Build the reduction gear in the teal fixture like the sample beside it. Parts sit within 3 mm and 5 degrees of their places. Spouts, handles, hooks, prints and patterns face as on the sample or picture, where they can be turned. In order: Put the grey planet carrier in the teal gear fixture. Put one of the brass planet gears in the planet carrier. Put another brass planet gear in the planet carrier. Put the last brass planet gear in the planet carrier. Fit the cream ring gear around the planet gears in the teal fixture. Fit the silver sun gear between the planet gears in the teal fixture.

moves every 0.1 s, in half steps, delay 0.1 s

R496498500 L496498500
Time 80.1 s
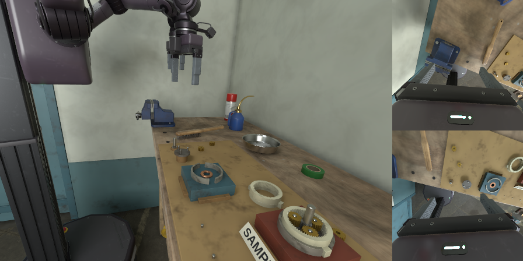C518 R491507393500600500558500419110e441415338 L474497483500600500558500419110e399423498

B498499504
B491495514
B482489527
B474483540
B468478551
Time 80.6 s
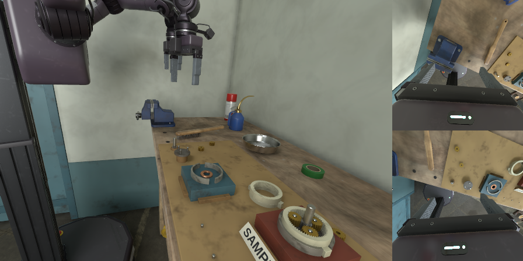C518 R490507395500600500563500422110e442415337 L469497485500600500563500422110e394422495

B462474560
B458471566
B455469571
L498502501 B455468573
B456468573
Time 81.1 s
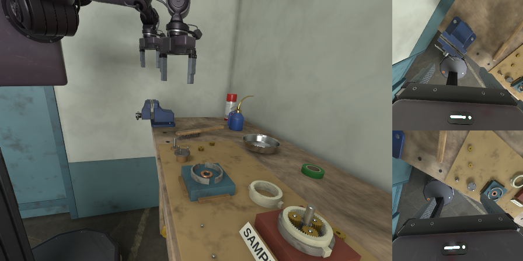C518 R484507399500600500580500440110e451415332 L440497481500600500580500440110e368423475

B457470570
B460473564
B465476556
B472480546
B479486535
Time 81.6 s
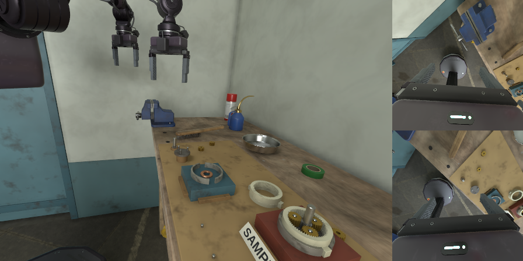C518 R477507403500600500592500461110e462415331 L415497471500600500592500461110e345423447

B487492522
B494497509
hold
hold
hold
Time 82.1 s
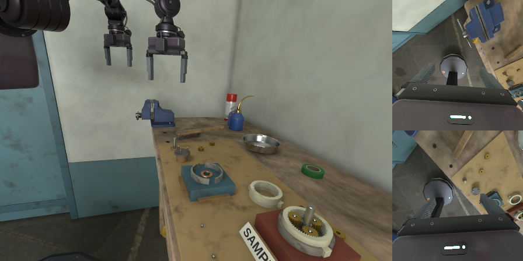C518 R475507404500600500594500466110e465414331 L410497469500600500594500466110e340423438

hold
hold
hold
hold
hold
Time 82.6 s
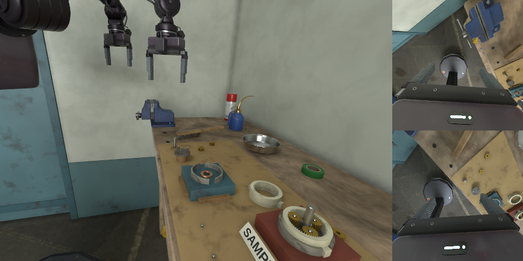C518 R475507404500600500594501466110e465415330 L410497469500600500594500466110e340423438

R497500499
R496508498e503510505 L496508498e506512499
R496524498e501526506 L498524497e506528499
R496538498e501538506 L496540498e505542501
R499548498e505544509 L496548498e505548504
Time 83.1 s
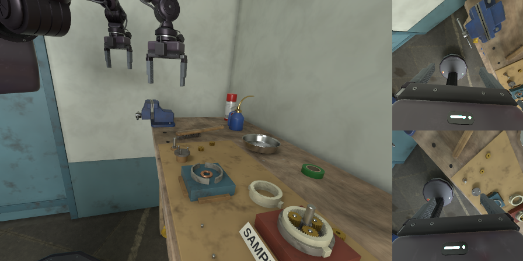C518 R475511404500600500594500466110e465417331 L410501469500600500594500466110e340425438

R497546499e507544508 L497548499e504546502
R497540499e503540505 L497542499e504544500
R496536498e500540504 L496538498e506542499
R496528498e498538504 L495528496e506540494
R497514499e496524505 L496514498e508526493
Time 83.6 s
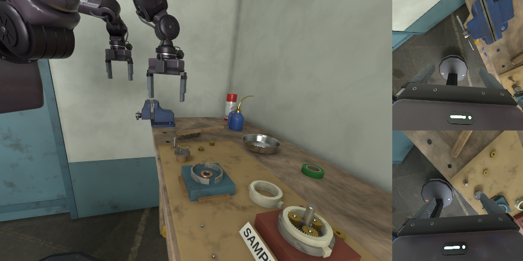C518 R475524404500600500594500466110e466429331 L410513469500600500594500466110e340437439

hold
hold
hold
R496500498
R496500498500500500460
R500504493500500500460
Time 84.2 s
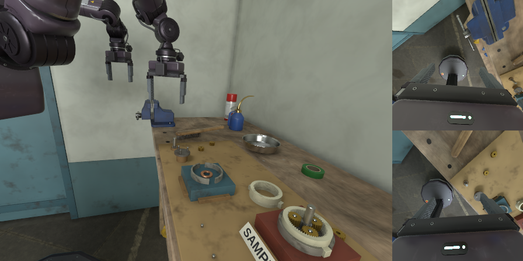C518 R475525404500600500594500466110e465432331 L410514469500600500594500466110e340440438

R507512484500498500460e516516495
R518528471500496500500e528534481
R529544455500496500460e525536476
R539554443499496498472
R543560438501494497500
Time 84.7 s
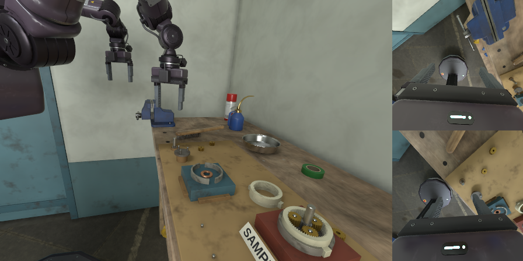C518 R480531398499600500595501468070e469438326 L410514469500600500594500466110e340440438

R539562440
R537558444499496498500
R529550455499494498500
R522542466
R511530480500496500500
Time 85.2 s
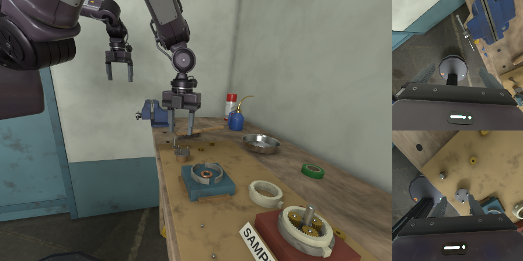C518 R491548384500600500596500473052e470443319 L410514469500600500594500466110e340440438

R504520491
R500510496
R498502497499500498500
hold
hold
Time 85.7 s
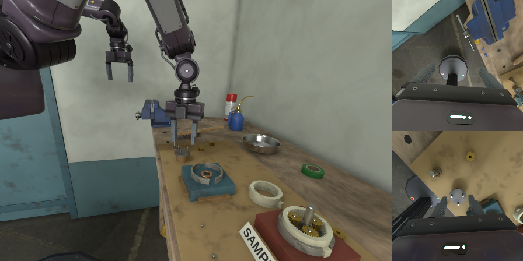C518 R493553381500600500597500475052e471444319 L410514469500600500594500466110e340440438

hold
R497498499
R496496500
R495496499
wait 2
R497504499e505500509
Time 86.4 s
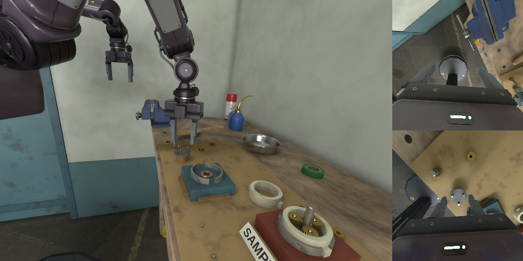C518 R493553381500600500597500475052e471444319 L410514469500600500594500466110e340440438

R497512499500498500500e509502511
R497520499
R496522498500498500495
R498518497
R499512498
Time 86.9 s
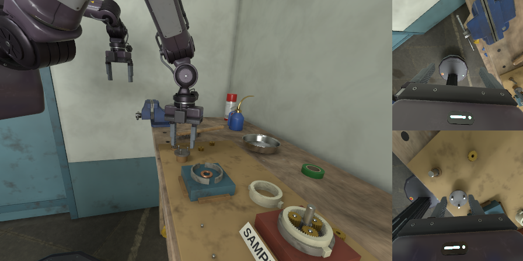C518 R493557381500600500597500476052e473445321 L410514469500600500594500466110e340440438

hold
hold
R497498499502500499460
R497498499502500499460
R497498499500500500463
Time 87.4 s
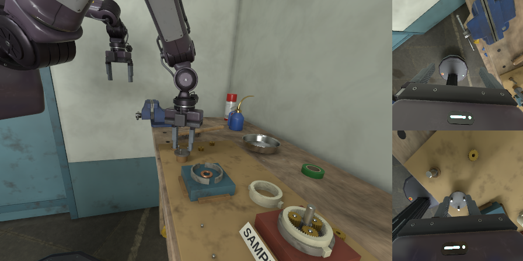C518 R493559381500600500597500476037e474446321 L410514469500600500594500466110e340440438

hold
hold
hold
R497486499
R496470498
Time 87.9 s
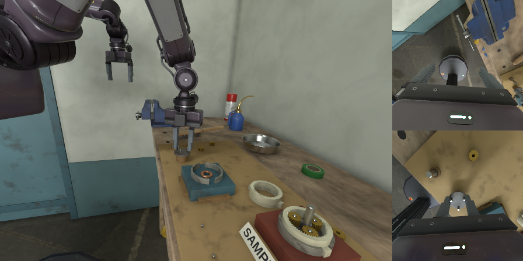C518 R493559381500600500597500476036e474446321 L410514469500600500594500466110e340440438

R498452497
R499440491
R510446473
R524462449
R539480424e470498464
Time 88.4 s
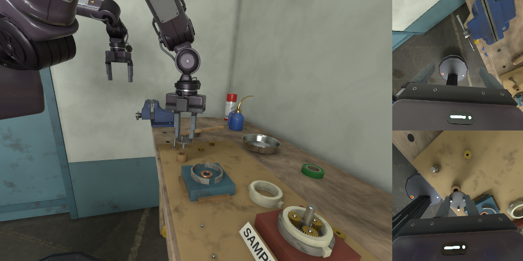C518 R495546377500600500597500477036e467441317 L410514469500600500594500466110e340440438

R546494411e481518455
R546504411500502500500e487520461
R542508418e488508479
R533512433
R522512450
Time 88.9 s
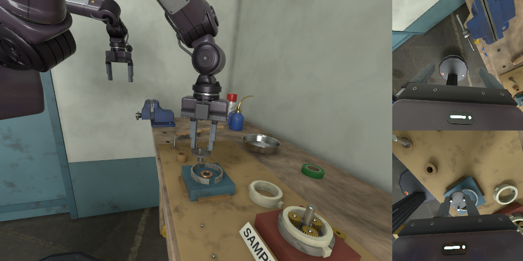C518 R508547355500600501597501476036e460442306 L410514469500600500594500466110e340440438

R513512471499502498500
R504512486
R500506496
hold
R497498499
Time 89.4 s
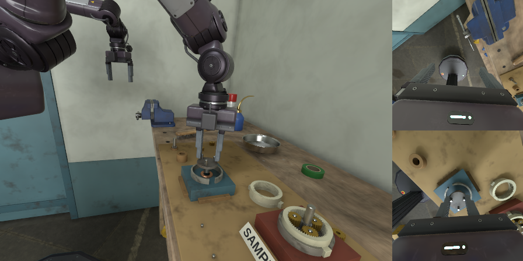C518 R511550349500600500597500475036e460443306 L410514469500600500594500466110e340440438

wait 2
R497500499
R497502499500498500500
R497504499
R497506499
R497506499
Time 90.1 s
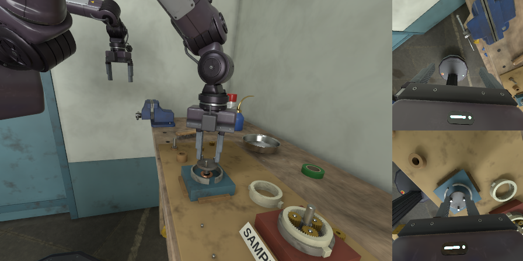C518 R511551350500600500597500476036e460443306 L410514469500600500594500466110e340440438

R498506497
R496508498
R497506499
R497506499
R497506499
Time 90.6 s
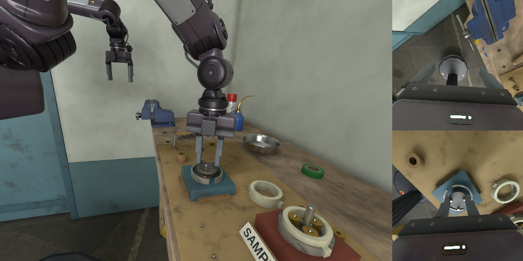C518 R511554350500600500597500476036e462444306 L410514469500600500594500466110e340440438

R497506499
R497506499
R496508498
R496506498
R497502499
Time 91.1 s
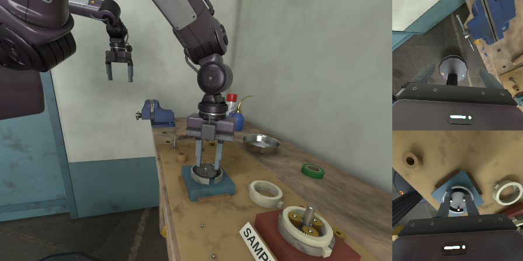C518 R511556350500600500597500476036e463445306 L410514469500600500594500466110e340440438

hold
hold
R497498499500500500511
hold
hold
hold
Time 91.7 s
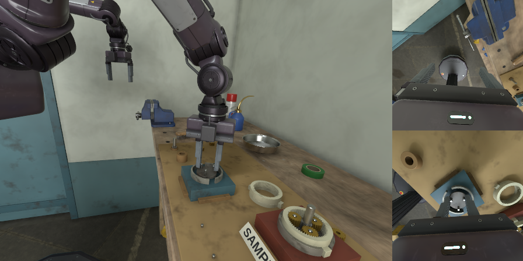C518 R511557350500600500597500476043e463446307 L410514469500600500594500466110e340440438

hold
hold
R496494498
R496484498
R498474508
R497470527
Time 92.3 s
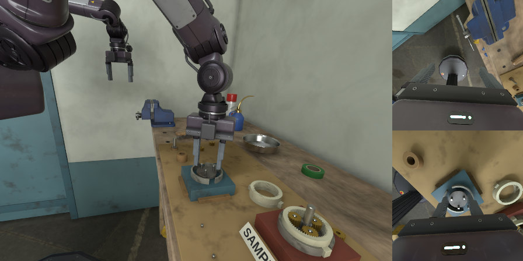C518 R511555350500600500597500476047e462445306 L410514469500600500594500466110e340440438

R496478553500500500489
R496494576
R498506592
R496512597
R494516598
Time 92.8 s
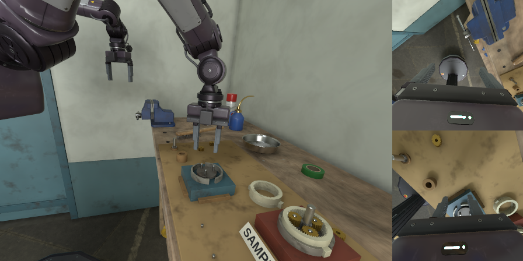C518 R510553369500600500597500476044e470448312 L410514469500600500594500466110e340440438

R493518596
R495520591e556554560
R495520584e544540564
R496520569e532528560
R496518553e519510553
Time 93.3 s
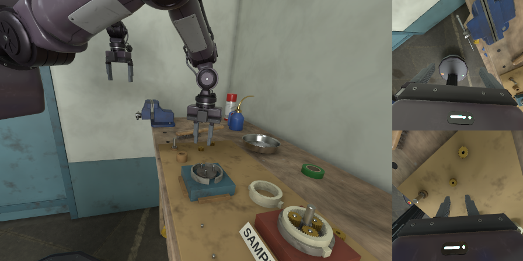C518 R509558394500600500597500475036e484461327 L410514469500600500594500466110e340440438

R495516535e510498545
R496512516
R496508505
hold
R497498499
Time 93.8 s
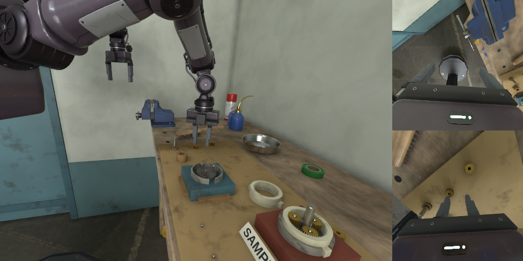C518 R509563401500600500597500475036e487463336 L410514469500600500594500466110e340440438

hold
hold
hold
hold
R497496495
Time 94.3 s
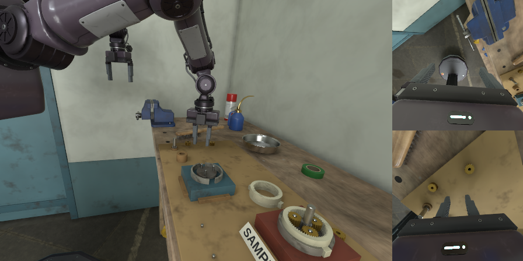C518 R509562401500600500597500475036e487463336 L410514469500600500594500466110e340440438

hold
hold
hold
R481498511
R467498526
R455500538
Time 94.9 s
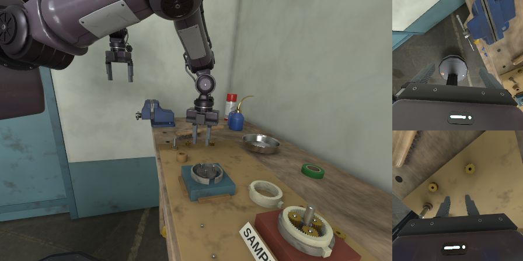C518 R507562402500600500597500475036e487462336 L410514469500600500594500466110e340440438

R451500542
R457498537
R467498526
R480498514
hold
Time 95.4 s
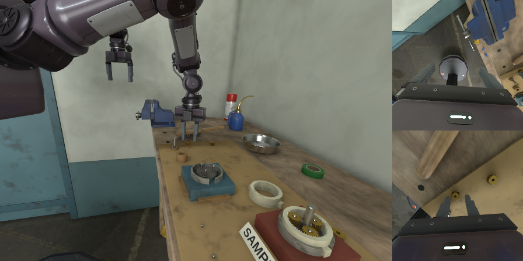C518 R497563412500600500597500475036e487460345 L410514469500600500594500466110e340440438

hold
hold
hold
hold
hold
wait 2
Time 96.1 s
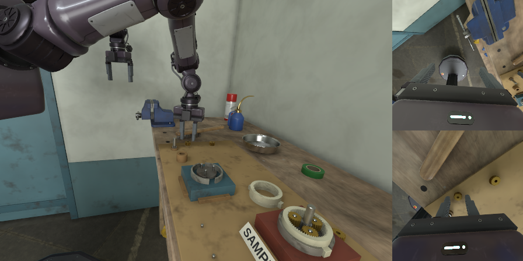C518 R496563412500600500597500475036e487460345 L410514469500600500594500466110e340440438

R499506498
R499516498500500500494
R499518498
R497514499
hold
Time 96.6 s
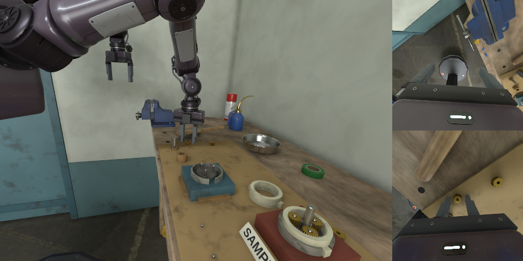C518 R496566412500600500597500475034e488461347 L410514469500600500594500466110e340440438

hold
hold
R498498497499500498470
hold
hold
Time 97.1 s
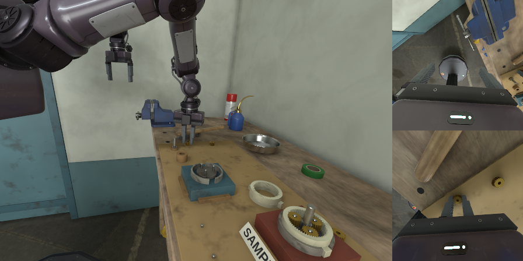C518 R496567412500600500597500475019e488461347 L410514469500600500594500466110e340440438

hold
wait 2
R499490494
R501480486
R506472462502502499500
R510468437500504500500e497516430
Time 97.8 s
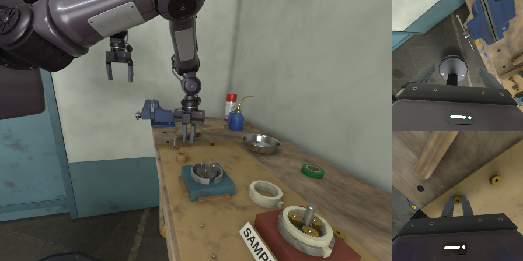C518 R497564410500600500597499475019e488461345 L410514469500600500594500466110e340440438

R508472426e486496436
R510478425500502500500e472460452
R510478422e464448454
R512476410499504498500e456450447
R513476400e448452447
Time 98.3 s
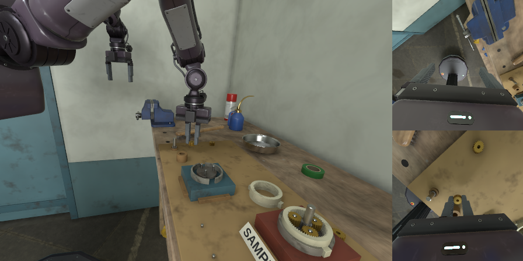C518 R500558390500600500596500473019e482456327 L410514469500600500594500466110e340440438

R516478396498502501500e445452453
R516478396498502501500e445456460
R514478397500504500500e444462463
R513480400500504500500
R513484407
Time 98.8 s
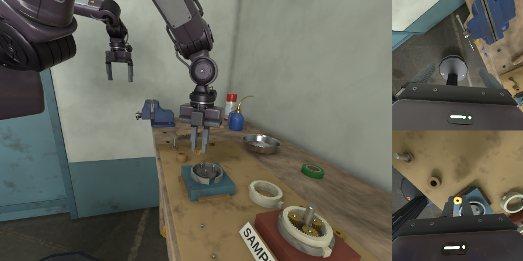C518 R506552362500600500595500470019e466443313 L410514469500600500594500466110e340440438

R512488417500502500500
R509492432500504500500e477502476
R506498450e490514476
R503504468497502499500e499512487
R500506484e506506499
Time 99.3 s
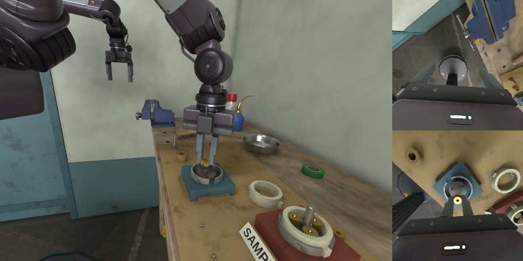C518 R509551344500600500595500468019e456441305 L410514469500600500594500466110e340440438

R498504497
hold
hold
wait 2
R497500499
R496504500
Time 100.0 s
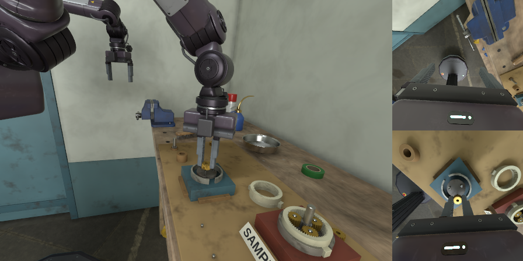C518 R509552343500600499595500468019e457441305 L410514469500600500594500466110e340440438

R496506500
R497508499502500499500
R499508498
R498508497
R497508499
